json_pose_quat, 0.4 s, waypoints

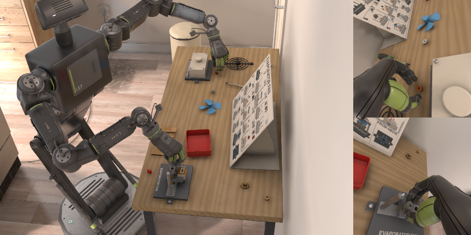R 558 -38 956, 0 -1 -100, 98 22 0, 18, tips 14 30 124, 24 63 124, 6 64 125, -10 40 60, -21 39 55. L 316 627 901, -1 0 -100, -85 52 0, 28, tips 15 -25 124, 23 -68 125, 6 -68 125, -10 -40 66, -22 -39 60. Base. Camera 1350 -926 2193, -49 58 -65, 80 60 -7
{"right": {"position": [0.558, -0.038, 0.956], "rotation": [0.001, 0.626, 0.780, -0.004], "gripper": 0.018, "thumb": [0.014, 0.030, 0.124], "index": [0.024, 0.063, 0.124], "middle": [0.006, 0.064, 0.125], "ring": [-0.010, 0.040, 0.060], "little": [-0.021, 0.039, 0.055]}, "left": {"position": [0.316, 0.627, 0.901], "rotation": [0.003, 0.488, -0.873, 0.001], "gripper": 0.028, "thumb": [0.015, -0.025, 0.124], "index": [0.023, -0.068, 0.125], "middle": [0.006, -0.068, 0.125], "ring": [-0.010, -0.040, 0.066], "little": [-0.022, -0.039, 0.060]}, "base": [0.000, 0.000, 0.000]}

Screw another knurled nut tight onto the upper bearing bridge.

{"right": {"position": [0.558, -0.039, 0.955], "rotation": [0.001, 0.262, 0.965, -0.004], "gripper": 0.010, "thumb": [0.015, 0.036, 0.124], "index": [0.024, 0.061, 0.125], "middle": [0.006, 0.059, 0.125], "ring": [-0.010, 0.040, 0.066], "little": [-0.021, 0.039, 0.060]}, "left": {"position": [0.316, 0.626, 0.901], "index": [0.024, -0.069, 0.125], "little": [-0.021, -0.039, 0.060]}}
